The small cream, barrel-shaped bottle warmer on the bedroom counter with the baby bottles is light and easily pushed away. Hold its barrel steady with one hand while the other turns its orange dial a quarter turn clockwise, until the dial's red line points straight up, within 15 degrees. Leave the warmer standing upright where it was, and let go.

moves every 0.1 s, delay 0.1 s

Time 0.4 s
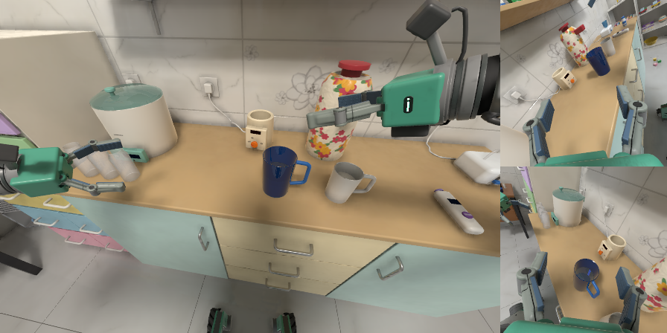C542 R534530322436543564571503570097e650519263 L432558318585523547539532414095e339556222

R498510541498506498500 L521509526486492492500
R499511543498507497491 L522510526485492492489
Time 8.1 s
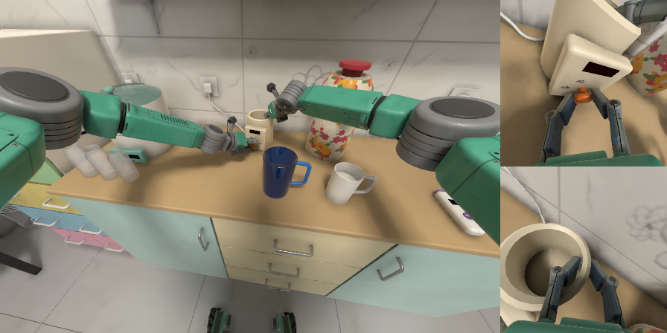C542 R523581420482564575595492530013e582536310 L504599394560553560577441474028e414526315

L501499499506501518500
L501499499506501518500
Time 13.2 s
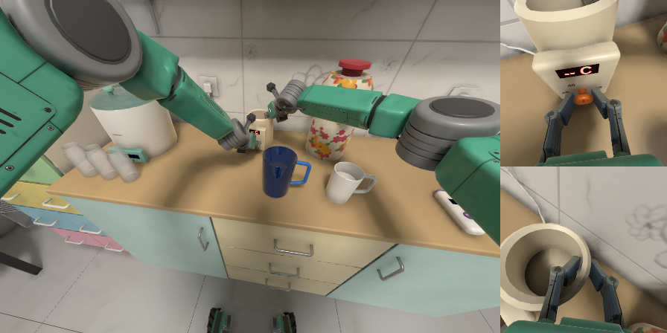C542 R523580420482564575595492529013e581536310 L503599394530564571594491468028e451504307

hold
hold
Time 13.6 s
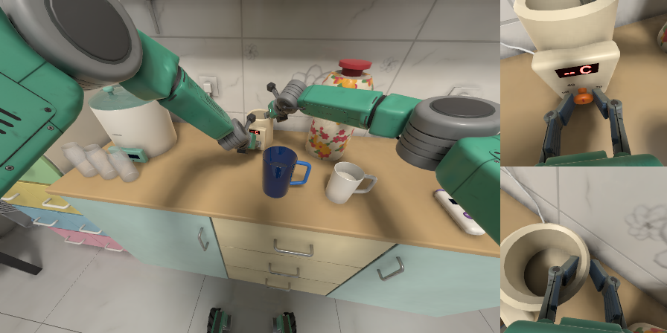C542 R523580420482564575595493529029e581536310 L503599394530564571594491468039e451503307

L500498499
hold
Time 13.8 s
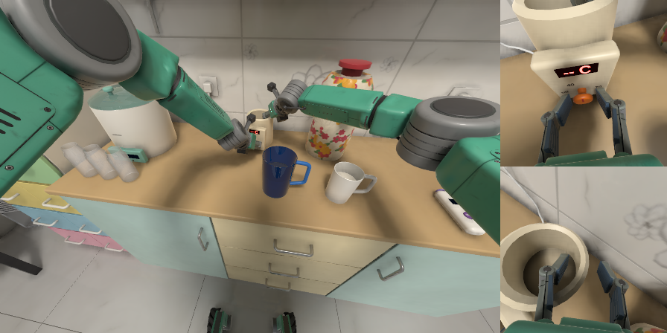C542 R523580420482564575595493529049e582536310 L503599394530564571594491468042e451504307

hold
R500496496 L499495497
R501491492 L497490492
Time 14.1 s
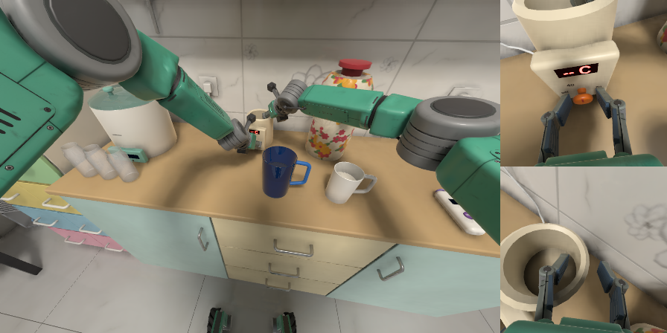C542 R523580420482564575595493529049e582536310 L503599394530564571594491468042e451504307

R502484488 L494483486
R503478483 L492476481
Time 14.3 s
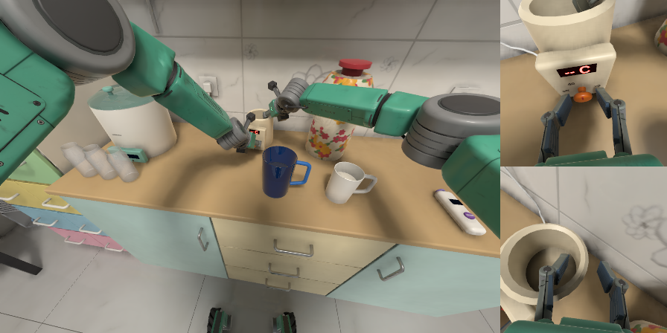C542 R523578418482564575595493529049e583535309 L503597392530564571594491468042e450501306

R504475480500500500507 L490469478500500500510
R505472479 L489466476
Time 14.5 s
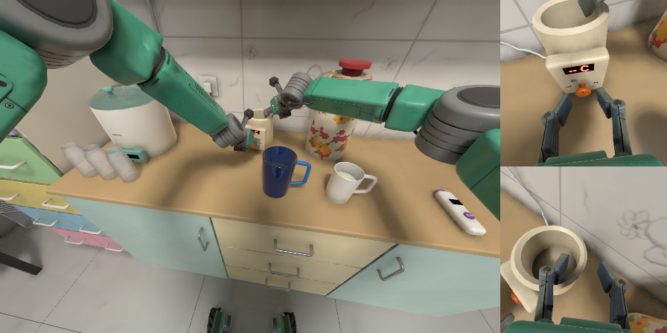C542 R525572413482564575595493529049e590530308 L500589386530564571594491468042e446492302

R505471479499500500514e516488495 L489464475500500500519
R505472478 L489462475
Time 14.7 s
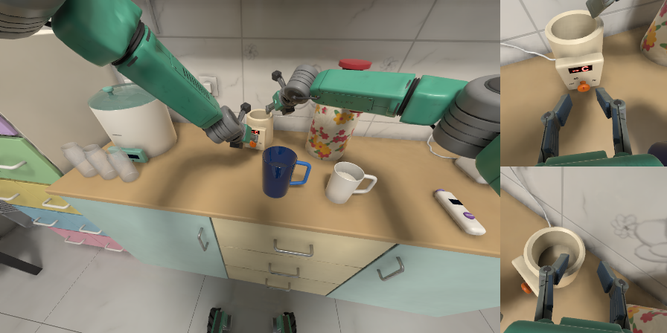C542 R526567410482564575595493529049e592528307 L498584382530564571594491468046e444489300

R505474479500500500519 L490463477499500500513
R504476482 L491467479
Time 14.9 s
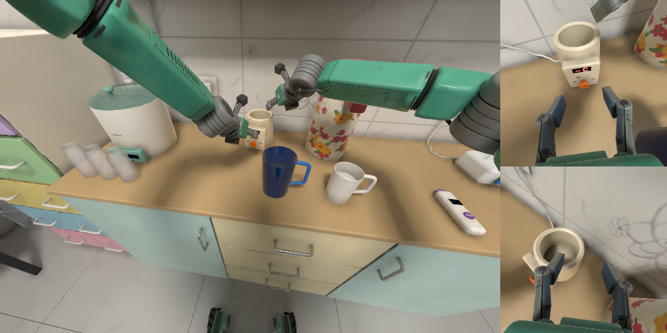C542 R527562406482564575595494529067e596525306 L496575377530564571594491468064e442481295

R503481486 L492474484
R501487491 L494482489500500500500
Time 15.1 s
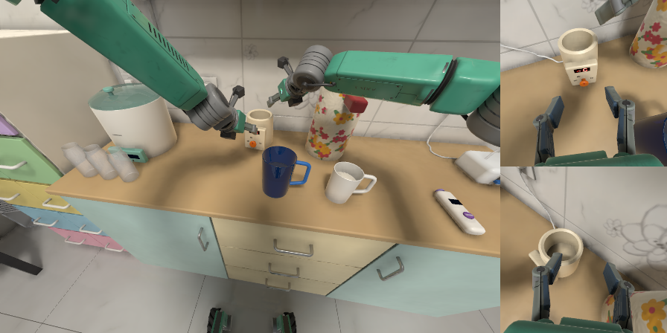C542 R528557402482564575595494529068e600522304 L494569373530564571594491468068e440474289

R500493495 L497490494
R500496498
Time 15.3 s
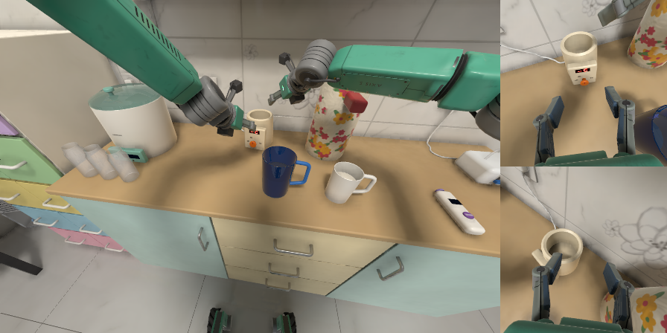C542 R528555401482564575595493529068e601520304 L493566371530564571594491468068e439471286

L499499499500500500503
hold
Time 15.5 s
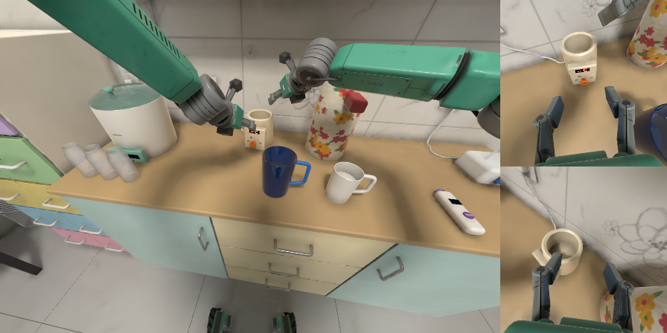C542 R528555401482564575595493529068e601519303 L494566371530564570594491468068e440470285

hold
hold
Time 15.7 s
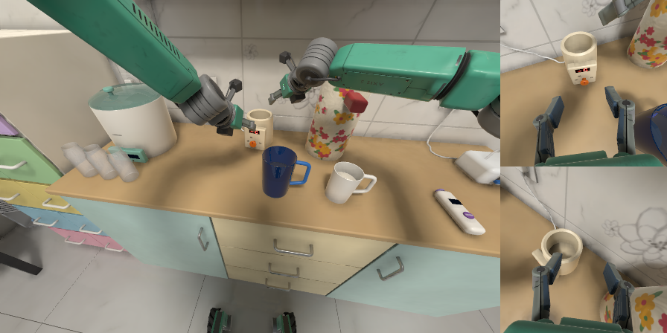C542 R528555401482564575595494529068e601519303 L493566371530564570594491468068e439470285

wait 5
R498498499 L499498499
R497498499
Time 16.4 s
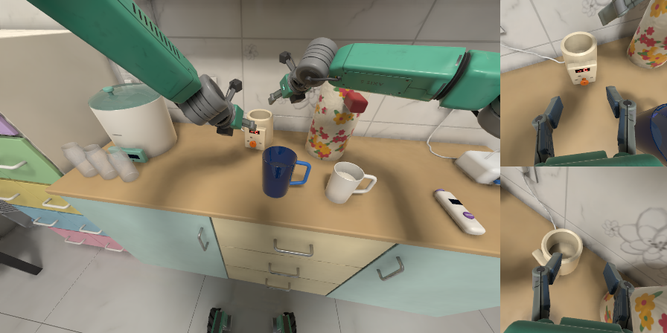C542 R528555401482564575595494529068e601519303 L493566371530564570594491468071e439470285

hold
hold
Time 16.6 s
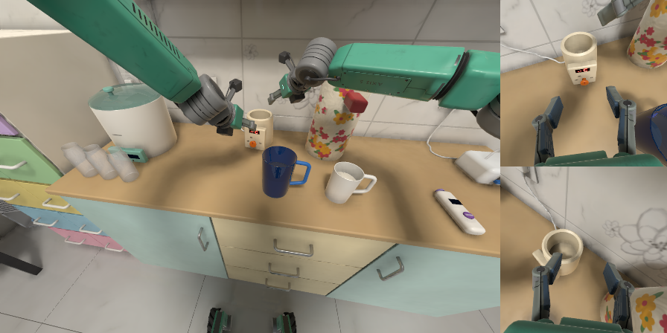C542 R528555401482564575595494529068e601519303 L493566371530564570594491468071e439470285

hold
hold
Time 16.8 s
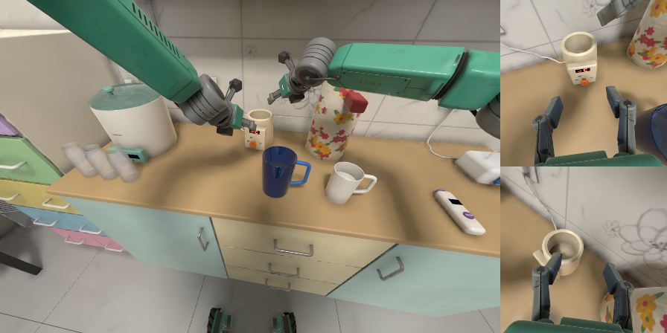C542 R528555401482564575595493529068e601519303 L493566371530564570594491468071e439470285

hold
hold
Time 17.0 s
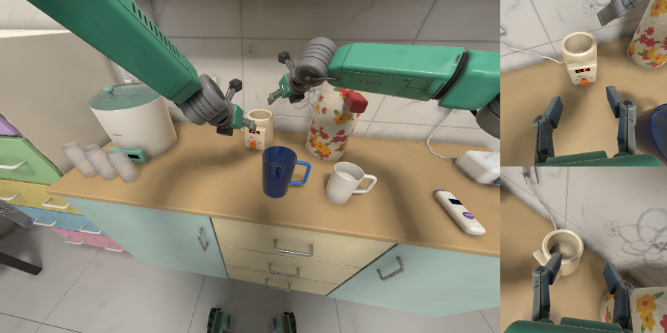C542 R528555401482564575595494529068e601519303 L493566371530564570594491468071e439470285

hold
hold
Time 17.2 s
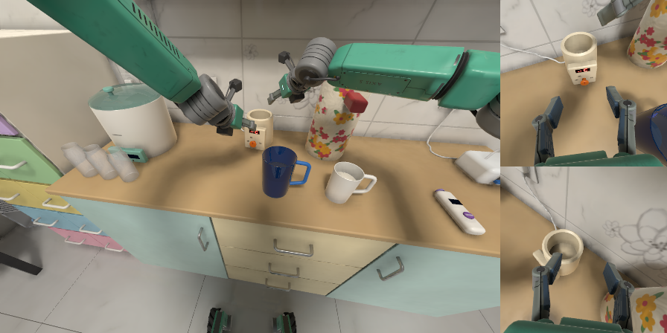C542 R528555401482564575595494529068e601519303 L493566371530564570594491468071e439470285

hold
hold
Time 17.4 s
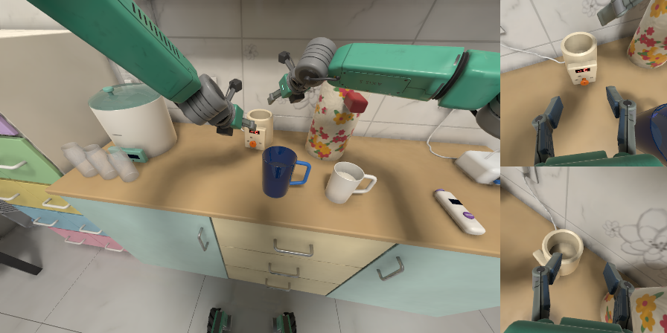C542 R528555401482564575595494529068e601519303 L493566371530564570594491468071e439470285

done
